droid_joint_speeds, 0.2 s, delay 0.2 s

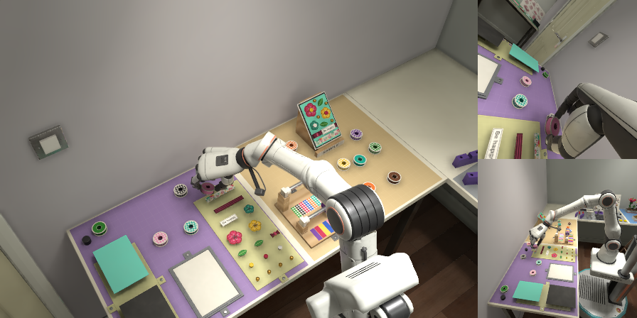R joints 0 16 106 52 51 -128, 674 158 901, 30 10 -95, 37 90 22, 24, tips 22 34 176, 22 97 178, 9 63 90, -14 59 81, -31 59 73. Torso joints 384. Base. Camera -205 461 2147, 58 -27 -77, -43 -90 0

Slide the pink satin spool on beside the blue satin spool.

[0.57, -0.04, -0.03, -0.23, 0.73, 0.06, 0.93, -0.002, 0.005, -0.002, 0.000, 0.000, 0.000, 0.000, 0.000, 0.000, -0.001, 0.007, -0.003, 0.000, 0.000, 0.000, 0.000, 0.000, 0.000, 0.00]
